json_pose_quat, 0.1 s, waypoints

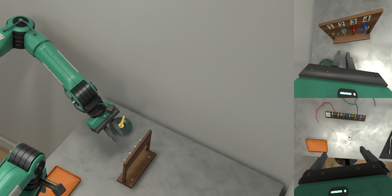R 556 -17 234, 0 0 -100, 0 -100 0, 110. L 673 423 86, 60 -3 -80, -45 -84 -31, 18. Base. Camera 952 -682 1438, -12 69 -71, 96 25 8
{"right": {"position": [0.556, -0.017, 0.234], "rotation": [0.001, 1.000, 0.000, -0.001], "gripper": 0.110}, "left": {"position": [0.673, 0.423, 0.086], "rotation": [0.080, -0.907, 0.275, -0.309], "gripper": 0.018}, "base": [0.000, 0.000, 0.000]}

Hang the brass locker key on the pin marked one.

{"right": {"rotation": [0.000, 1.000, 0.000, -0.001]}, "left": {"position": [0.672, 0.435, 0.083], "rotation": [0.111, -0.903, 0.315, -0.271]}}
